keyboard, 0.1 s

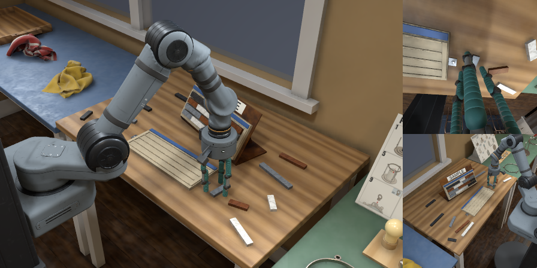R 59 854 962, 1 100 -1, 98 0 18, 54. Base. Camera 875, 1 57 82, 100 -1 0

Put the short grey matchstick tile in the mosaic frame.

> x35
